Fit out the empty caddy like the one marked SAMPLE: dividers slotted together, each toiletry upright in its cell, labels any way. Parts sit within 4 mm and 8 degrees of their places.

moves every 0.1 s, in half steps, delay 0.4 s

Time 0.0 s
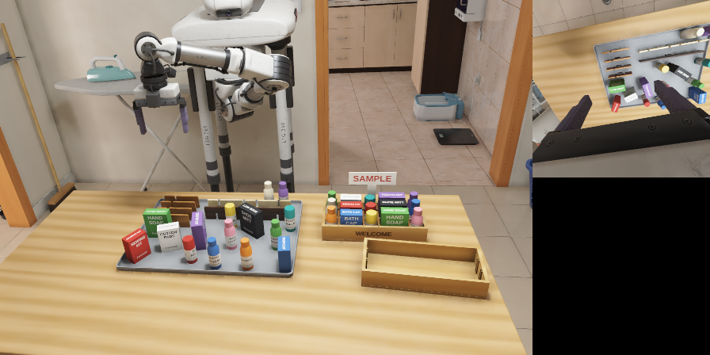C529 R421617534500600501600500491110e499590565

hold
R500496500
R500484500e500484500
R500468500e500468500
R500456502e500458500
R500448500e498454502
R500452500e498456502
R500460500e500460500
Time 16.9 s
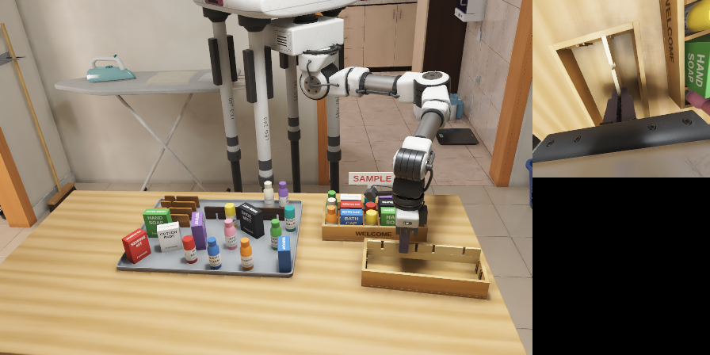C529 R569676464500600500524500597004e607605545

R500512500
R500512500
R500510500
R500510500
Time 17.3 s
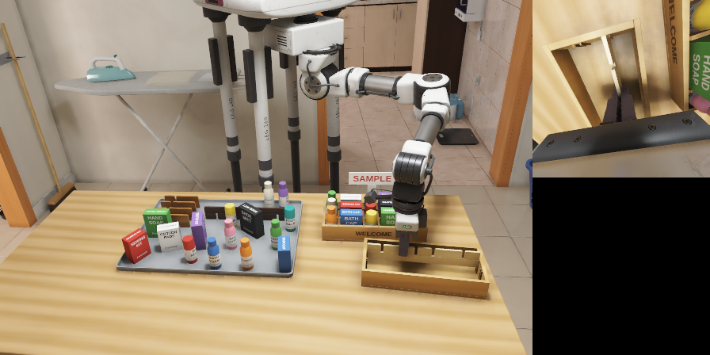C529 R569679464500600500524500597004e607607545

R500510500
hold
hold
hold
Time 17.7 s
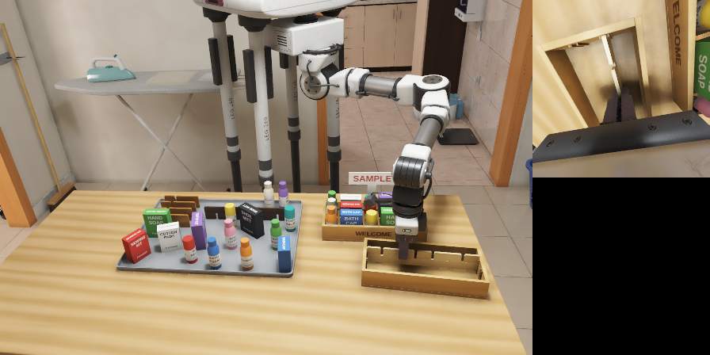C529 R569681464500600500524500597004e606608545

R500502500500500498510
R500502500500500498509
hold
hold
hold
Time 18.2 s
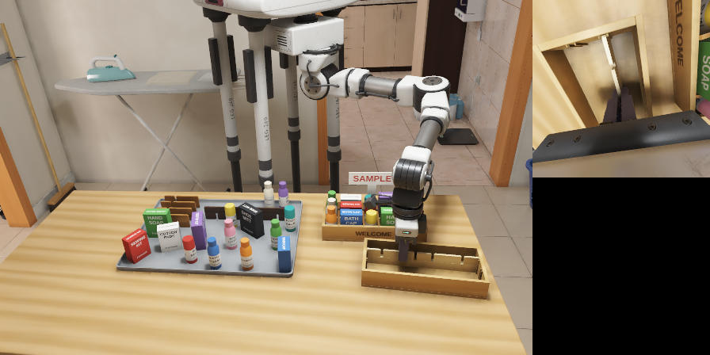C529 R569683464499600500524500597004e606609545

hold
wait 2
R500472500
R496444501
R478426513
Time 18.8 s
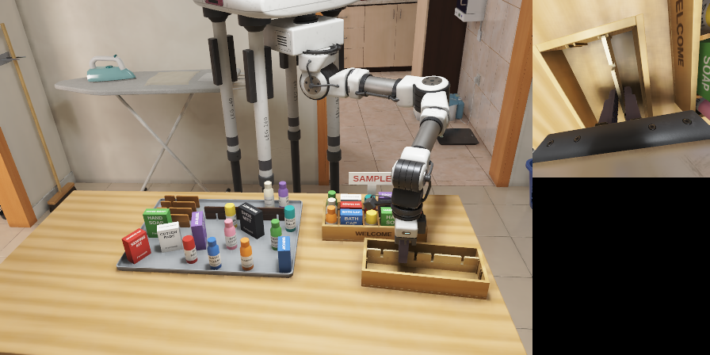C529 R569683464500600500524500597013e606608545

R454424524500498502508
R434442537
R418464547
R410480550
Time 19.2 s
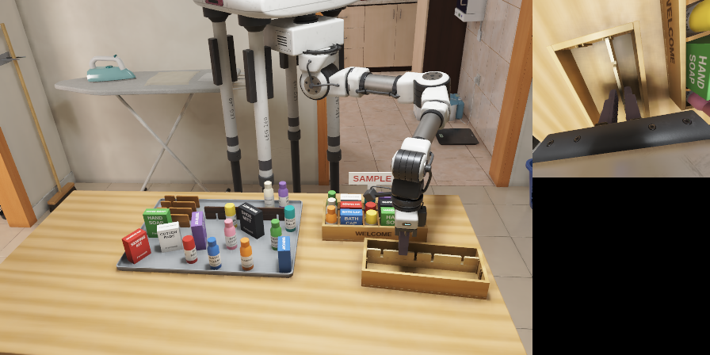C529 R569675464500600500524500597013e606605545

R406492551500498500500
R406498551
R406502551
R406502551502498502500
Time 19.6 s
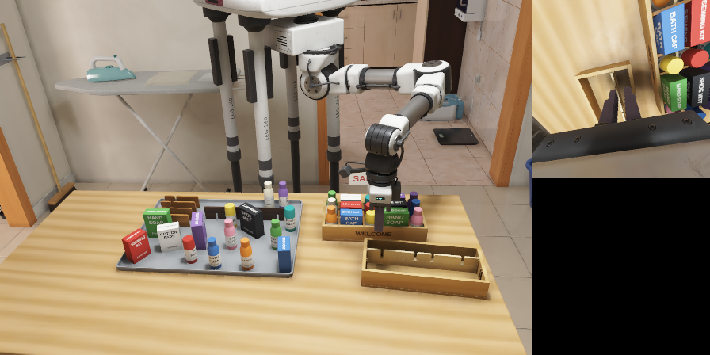C529 R553664473500600499523501597017e606598546

R406502551
R406502551e465504463
R408502551500498500500
R408502551
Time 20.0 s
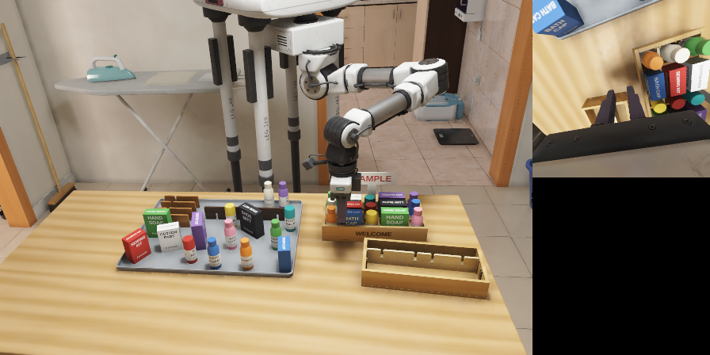C529 R533663485500600499522501598021e603595543

R406504551
R406504551502498502500
R408502551
R406502551
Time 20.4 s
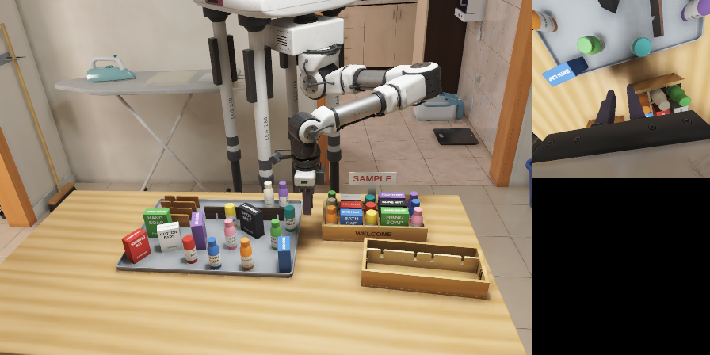C529 R513663496500600499520501598021e595595535

R406502551500498500500
R406502551
R408502551
R408502551
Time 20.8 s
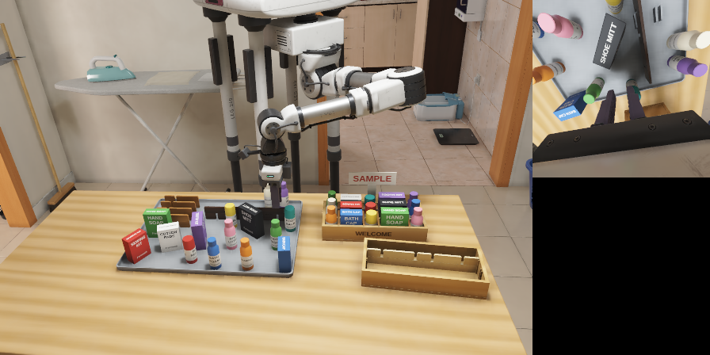C529 R492664507500600500519500598021e582594525

R405502553500498502500
R405502553
R408502551
R408502551502498500500
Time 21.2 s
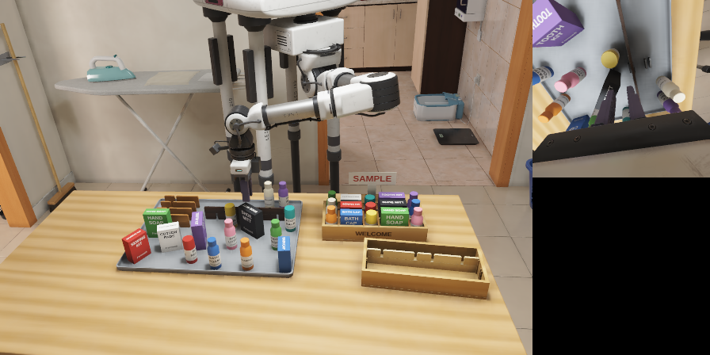C529 R472665519501600500518500598021e564593516

R406504551
R406506551500498502500
R408510551
R410518550
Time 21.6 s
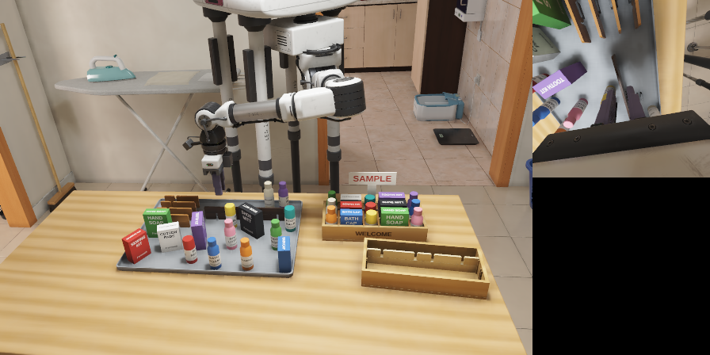C529 R452665530500600500517500599021e542594512

R416526547
R441530534500498502500
R467530517
R487522506
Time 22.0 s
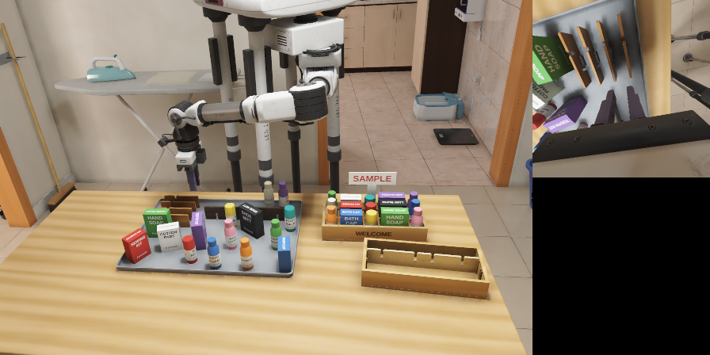C529 R431667542500600500515500599021e519595513

R493512503
R496504501500500500500
hold
hold
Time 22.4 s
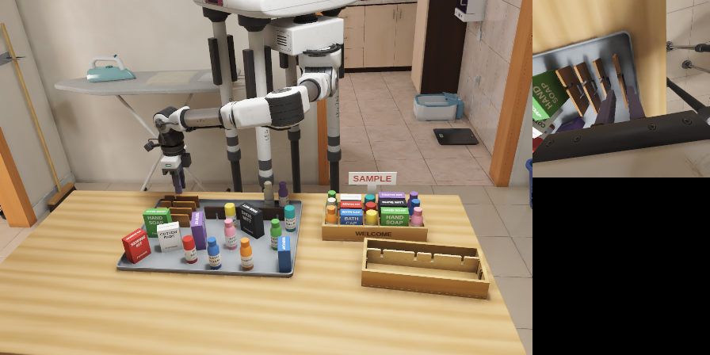C529 R420673548500600500515500599021e504599517

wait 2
R502520498
R503538496500502500500
R501540496
R500530500
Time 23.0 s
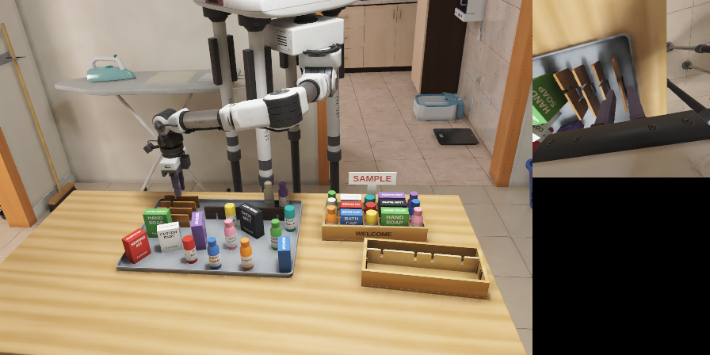C529 R419674548500600500515500599021e503600517

R500516500
R500506500
hold
R500500500500500500479
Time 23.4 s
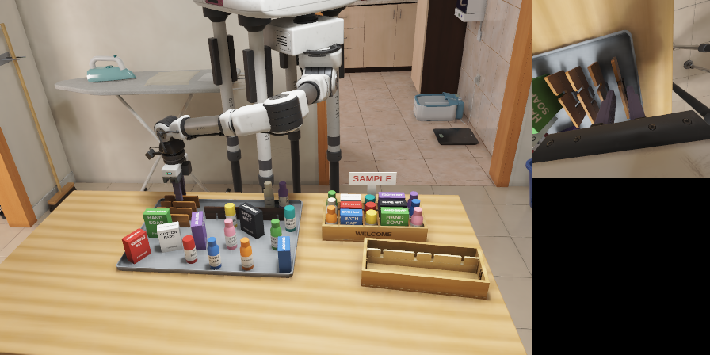C529 R420680548500600500515500599021e502603517

hold
hold
hold
R500500500
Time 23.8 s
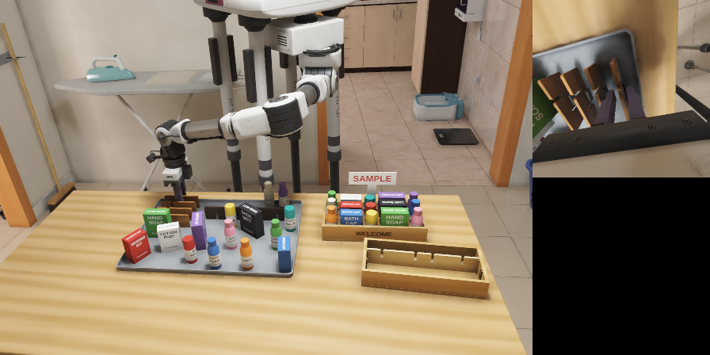C529 R420683548500600500515500599021e502605517

hold
hold
hold
R500472500
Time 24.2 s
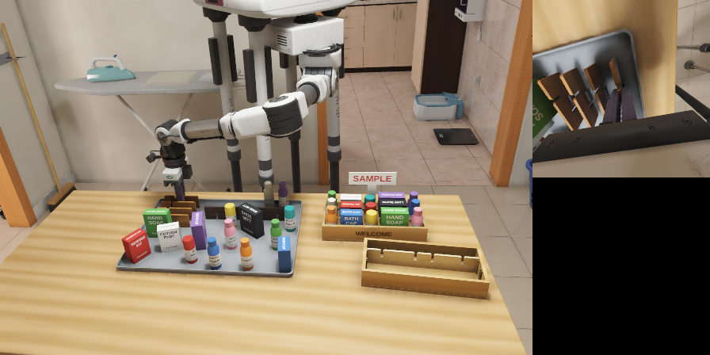C529 R420683548500600500515500599004e502605517

R502440498
R509416495500498500500
R520408491500494500500
R546420476500488500500
R572440462502484498500
R589462454502480498500
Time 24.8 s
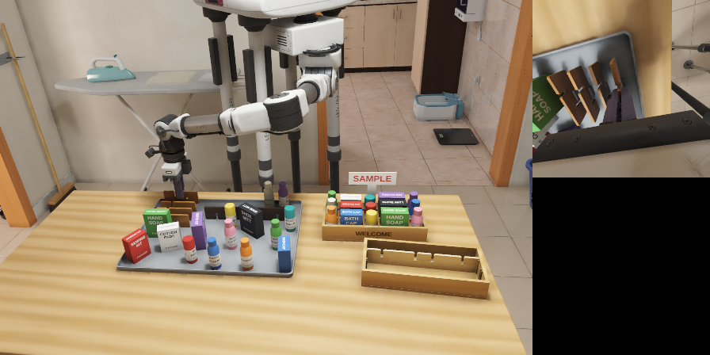C529 R420676548500600500515500599004e503601517

R594480451500478500500e603490487
R596490449500478500500
R598496450500478498500
R598500450500478498500
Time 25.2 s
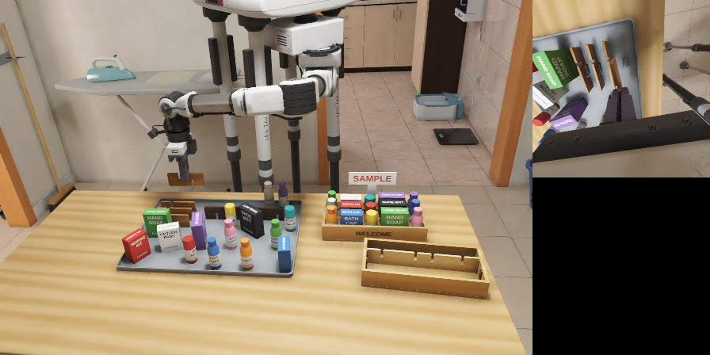C529 R429659543500600500507500600004e515592514

R596502449500476498500
R596500449500476500500
R596500449500478500500
R598500450500478498500
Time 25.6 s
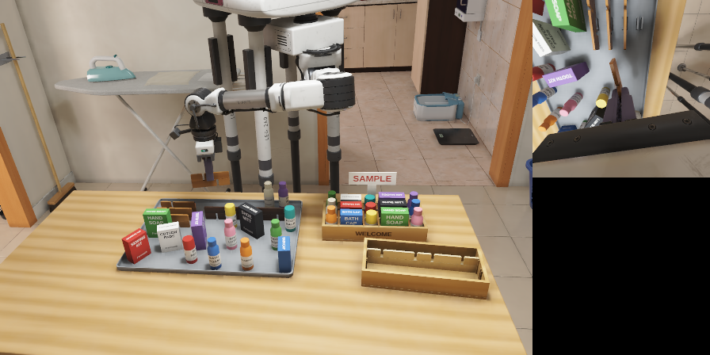C529 R450656532499600500491500600004e538589513

R598500450500478498500
R596500449500478500500
R596500449500478500500
R598500450500476498500
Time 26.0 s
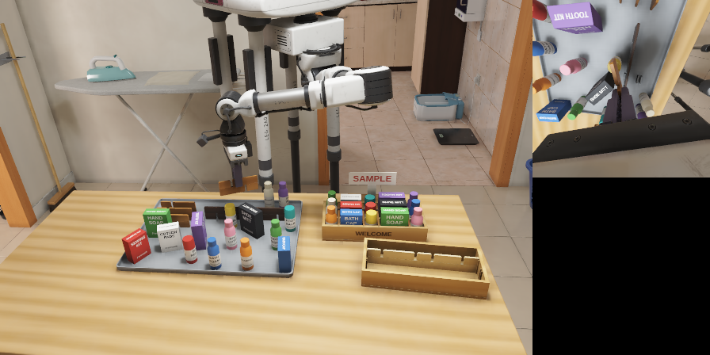C529 R471656520499600500473500596004e562589517

R598500450500476498500
R597500447500478500500e562508547
R597500447500478500500e558512547
R596500449500478500500
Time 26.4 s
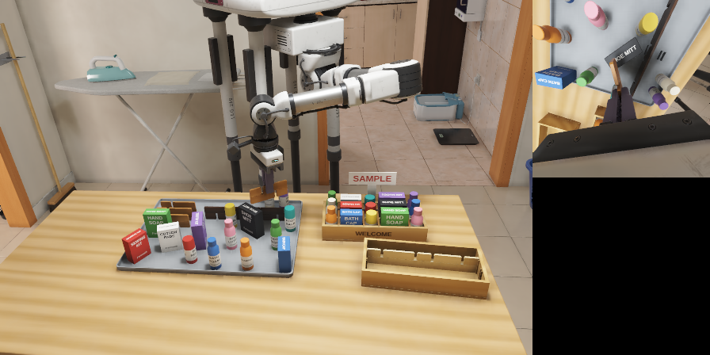C529 R493656509499600500457500590004e581589526

R598500450498476498500
R598500450498476498500
R596500449500478498500
R596500449500478500500
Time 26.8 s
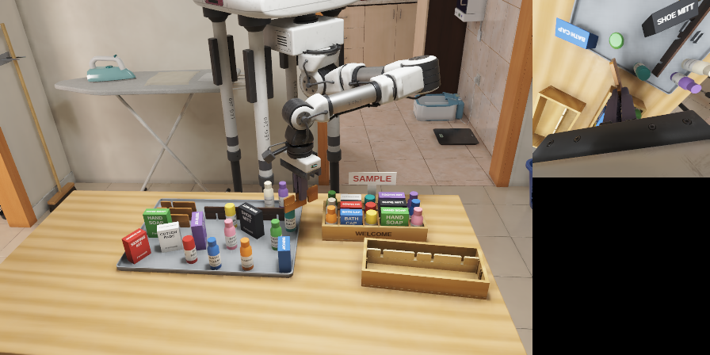C529 R514656498499600500442499582004e595590536

R596500449500478500500
R598500451498478500500
R598500451498476498500
R596500449500476498500
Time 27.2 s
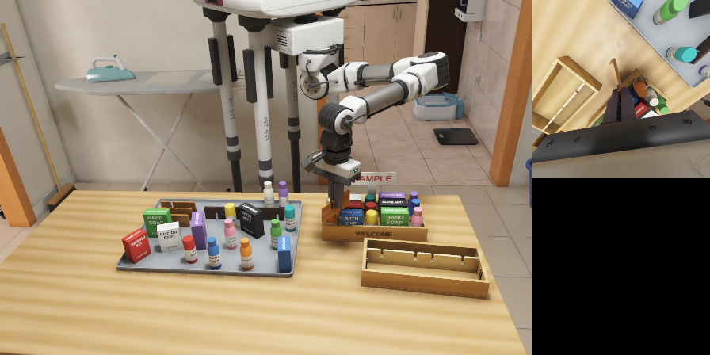C529 R535656486500600500429500570004e604591545

R596500449500478500500
R598500450498478500500
R598500450498478498500
R596506449500478498500
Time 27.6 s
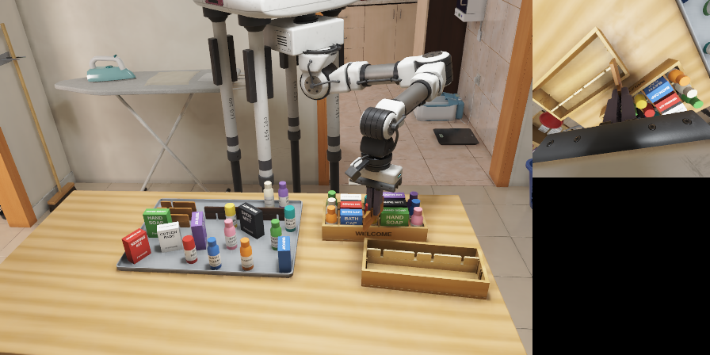C529 R556656475500600500418500557004e608592549

R594514451500478500500
R590526452498478500500
R583536455498480498500
R555542470498486498500
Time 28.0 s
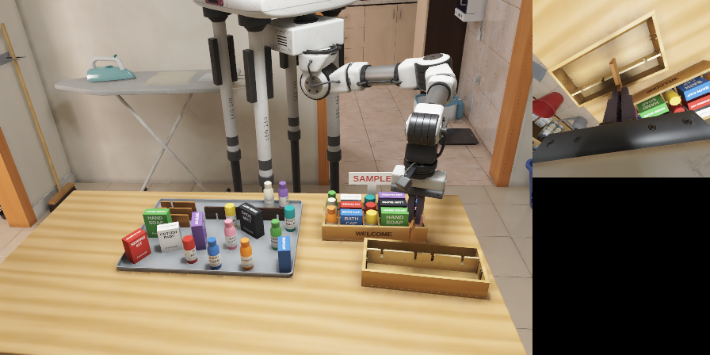C529 R578656464500600500409500542004e608594549

R527542484
R509528493
R503514496500498500500
hold
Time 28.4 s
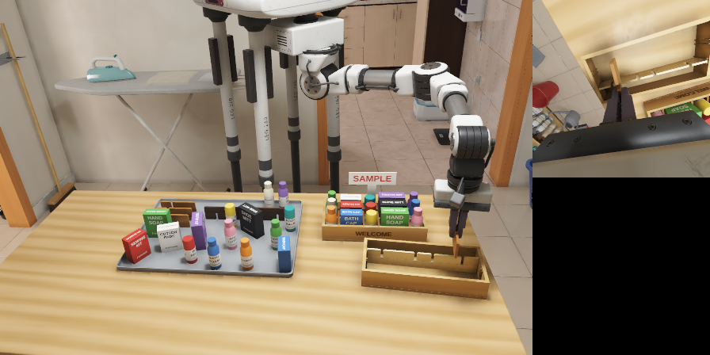C529 R597662454499600500404499526004e604599543

R500502500500500500500
hold
R500500500
hold
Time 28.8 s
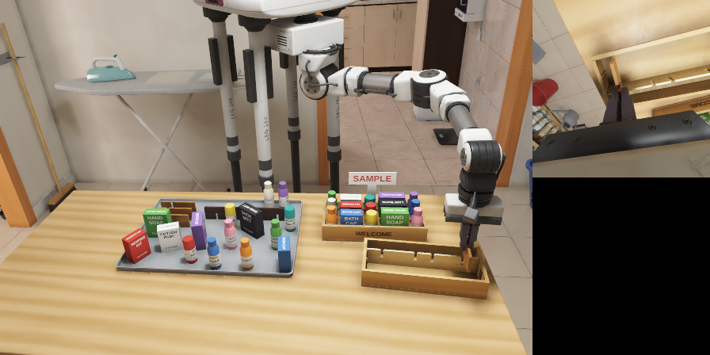C529 R601668451500600500403500523004e603603541

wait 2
R500502500498500500500
R498502498492500501500
R498504498488502502500
R500504500487502504500
R500506500487500504500
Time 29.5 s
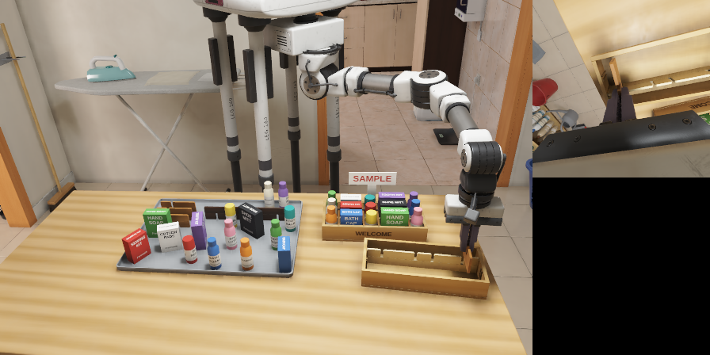C529 R601668451500600500403500523004e603603541

R500508500487500504500
R500510502490500503500
R499508504492500503500
R501508506
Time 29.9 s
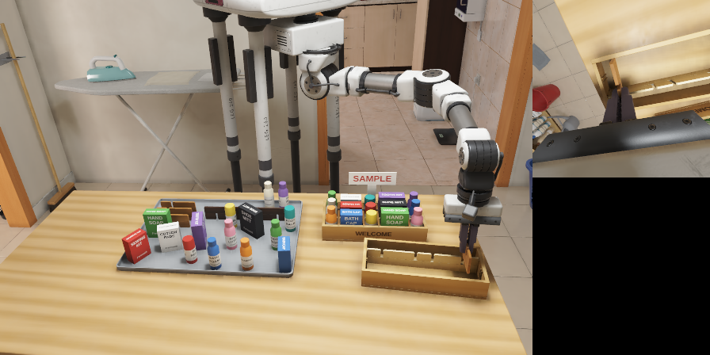C529 R601669451498600491403500524004e606604545

R501506504500500500500
R500506502504500499500
R500504500508500497500
R500506500512500498500
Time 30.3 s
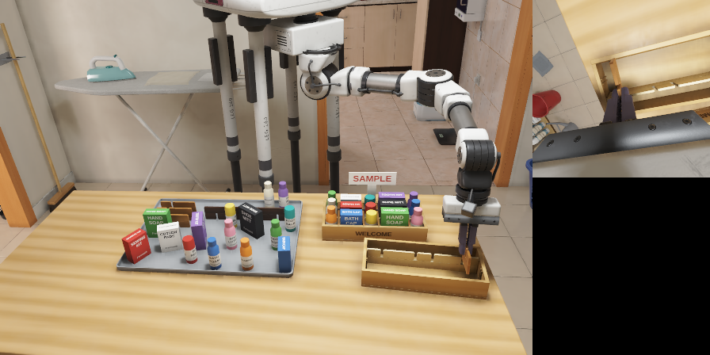C529 R601671452496599484403500524004e610605550

R500508498514500498500
R500510498513500496500
R500510498511500495500
R500510498508500497500
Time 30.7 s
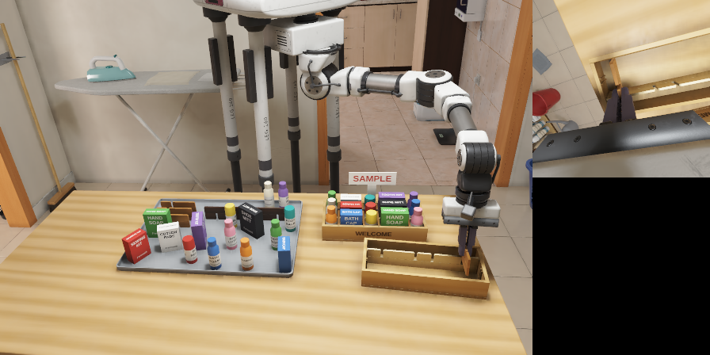C529 R601672452497599488403500524004e609605549

R498510500506500499500
R498510500
R500510500
R500512500
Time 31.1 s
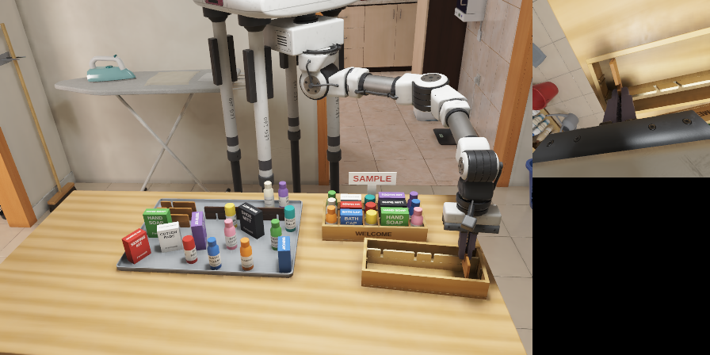C529 R601674451499600497403500524004e605606543

R500512500
R500510500
R500512500
R500516500
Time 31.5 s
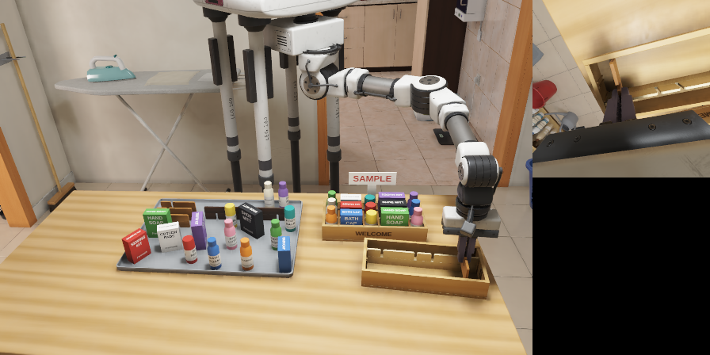C529 R601677451500600499403500524004e603607541

R500516500
R500510500
R500508500
R500510500
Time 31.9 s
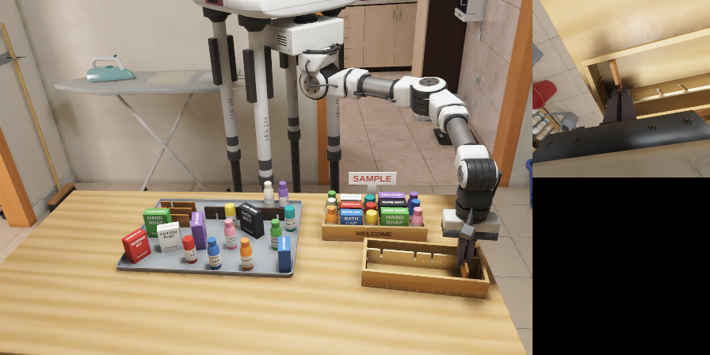C529 R601679451500600499403500524004e603608541

R500510500
hold
hold
hold
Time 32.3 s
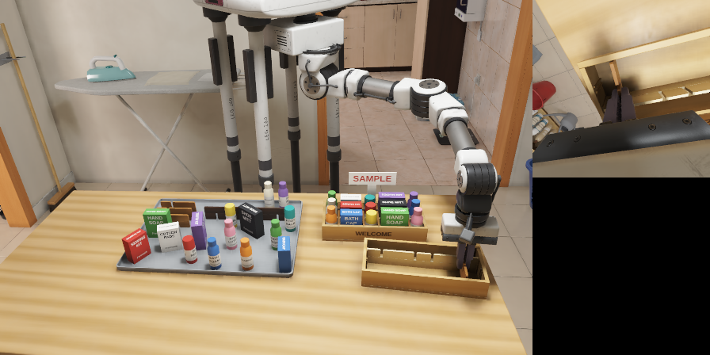C529 R601681451500600499403500524004e603609541

R500500500502500500510
R500500500502500500509
hold
hold
hold
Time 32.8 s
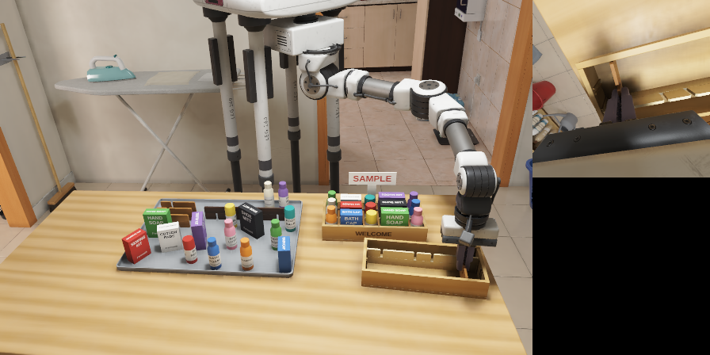C529 R601682451500600499403500524004e603610541

hold
hold
hold
R500472500
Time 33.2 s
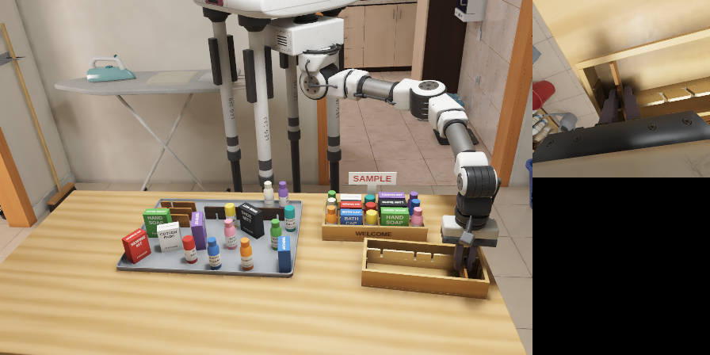C529 R601682451500600500403500524013e603610541

R496442501
R474424512498506500500
R448426525500512500508
R426444534500516500500
R409466541502520500500
R402482547502522500500
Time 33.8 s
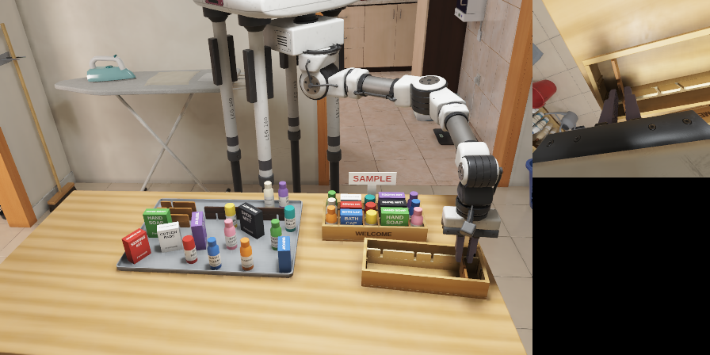C529 R600674452500600500403500525013e603607541

R400492546502524500500
R400498546502524502500
R398502548502524502500e500500500
R398504548500522502500e497500495
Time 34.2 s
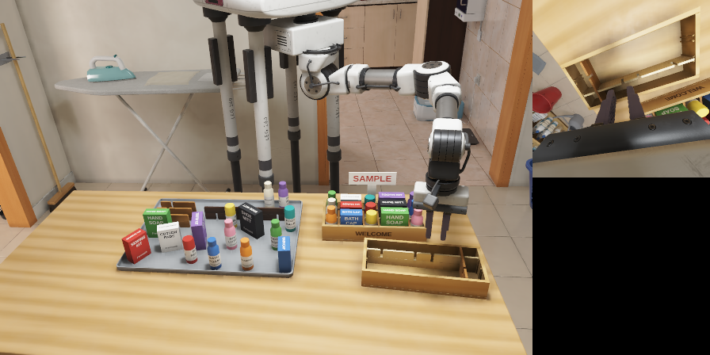C529 R583663460500600500407500537021e607598546

R398504546500522500500e492500489
R398502546502524500500
R398502546502524502500
R400502546500522502500
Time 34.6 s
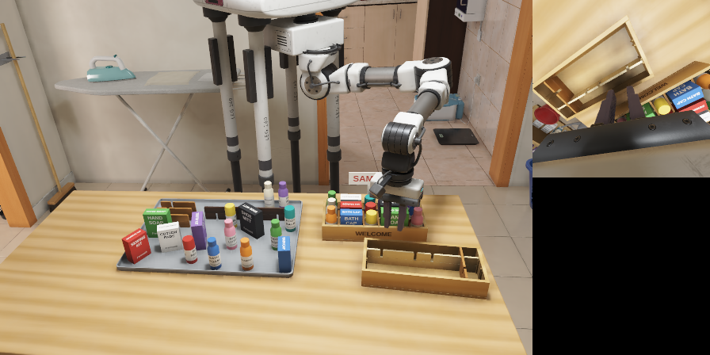C529 R561663470500600500415500553021e607596548

R400502546500522500500
R398502548502524500500
R400502546502524500500
R400502546500522500500
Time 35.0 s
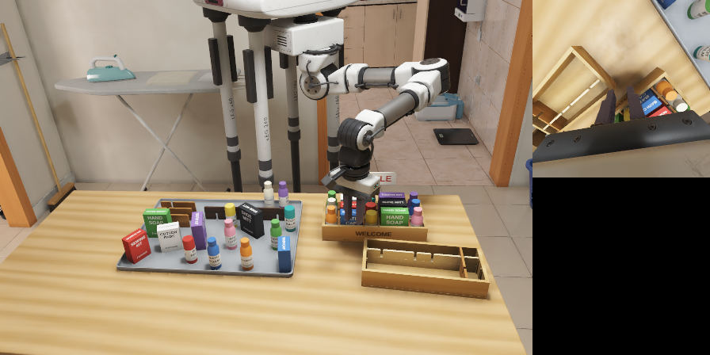C529 R539663481500600500426500567021e604595544

R400502546500522502500
R400502548500524502500
R400500548500524500500
R400500546500522500500
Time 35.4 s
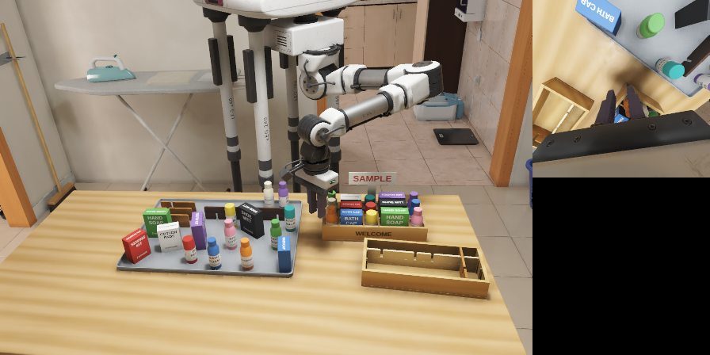C529 R518664491500600500439500579021e597595536

R400502546502522500500
R400502546502524500500
R400502546500524502500
R400502546500522502500
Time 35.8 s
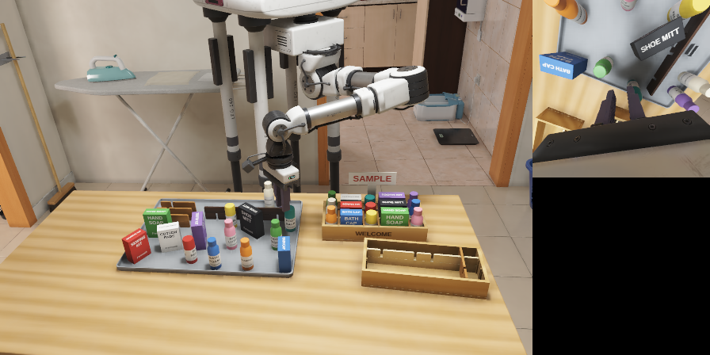C529 R496664502500600499454501589021e584594527

R400502548500522500500
R400502548500524500500
R400500546500524502500
R400500546500522502500
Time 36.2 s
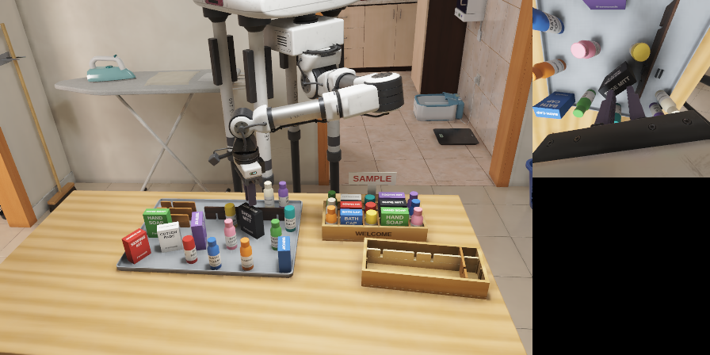C529 R474664512500600500470500595021e566594517

R400502546500522500500
R402506547500522500500
R402510547500524502500
R402518547500524502500
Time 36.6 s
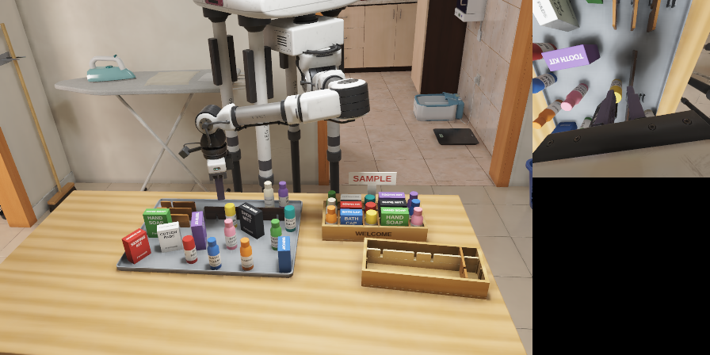C529 R452664523500600500487500599021e544595512

R409526543500520500500
R437532529500514500500
R465534515500508502500
R485524506
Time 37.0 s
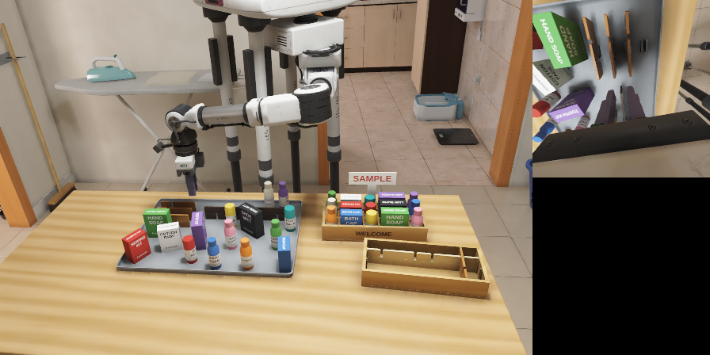C529 R431666533500600500505500600021e521597512

R493512503500502502500
hold
R498502500
hold
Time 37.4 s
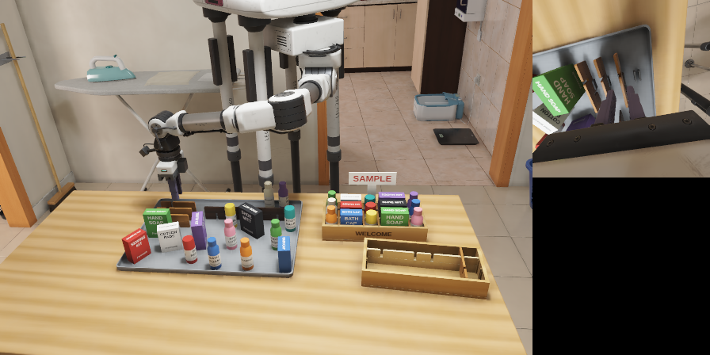C529 R419673539500600500514500599021e506601516

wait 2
R500520500
R500540500e496530499
R500542500e498530500
R500532500500502500500
